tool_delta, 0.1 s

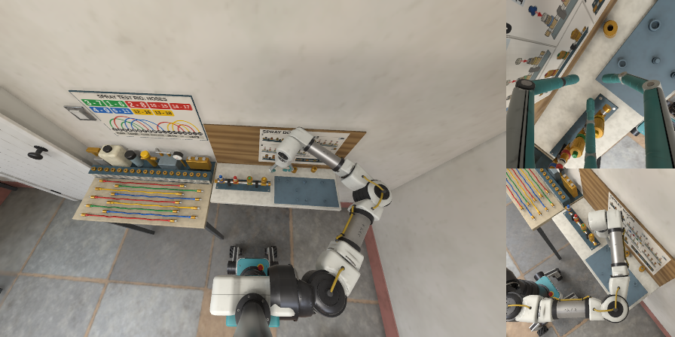R 143 864 471, 2 97 24, 4 24 -97, 46, tips 0 -29 199, 26 14 199, -25 14 199. Base. Camera 980, 0 88 47, 100 0 0

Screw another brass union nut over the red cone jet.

R539493525507502460501t500500500i500500500m500500500 B500500500
